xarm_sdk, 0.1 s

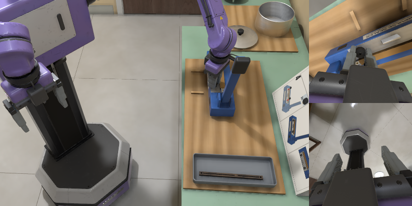R 395 -154 371, 0 0 -100, 0 -100 0, 94. L 463 435 88, 0 0 -100, -15 99 0, 23. Base. Camera 916 -250 957, -48 41 -78, 67 74 -3
right.set_servo_cartesian([395.3, -153.8, 371.3, -179.9, 0.0, 0.0])
right.set_gripper_position(850)
left.set_servo_cartesian([463.2, 435.0, 87.9, 179.8, -0.1, -171.1])
left.set_gripper_position(205)
base.move(0.0, 0.0, 0.0)

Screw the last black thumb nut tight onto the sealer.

right.set_servo_cartesian([395.4, -153.3, 371.4, -180.0, 0.0, 0.0])
left.set_servo_cartesian([463.8, 435.7, 87.8, 179.8, -0.1, -170.7])
left.set_gripper_position(295)
